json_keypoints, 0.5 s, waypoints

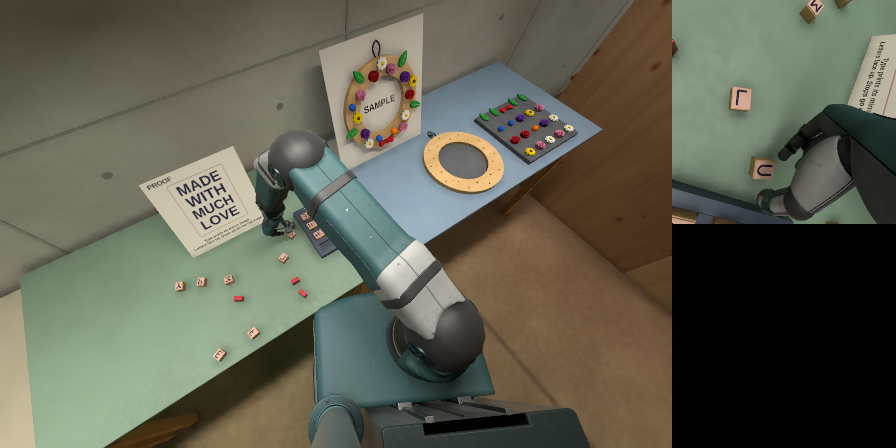R 484 302 62, 24 -50 -83, -11 84 -54, 24, tips 15 19 124, 15 74 126, 6 43 74. Base. Camera 6 168 945, 48 -4 -87, -8 -100 0
{"arm": {"points": [454.9, 362.5, 161.5, 486.3, 283.7, 73.8, 481.6, 320.7, 50.0], "thumb": [14.7, 19.4, 124.1], "index": [15.1, 74.1, 125.7], "middle": [6.1, 43.2, 73.9]}, "base": [0.0, 0.0, 0.000]}

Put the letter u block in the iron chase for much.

{"arm": {"points": [474.5, 331.7, 173.7, 477.0, 277.4, 64.4, 499.0, 314.9, 55.3], "thumb": [14.8, 19.2, 124.1], "index": [15.0, 74.0, 125.7], "middle": [5.8, 43.4, 73.3]}}
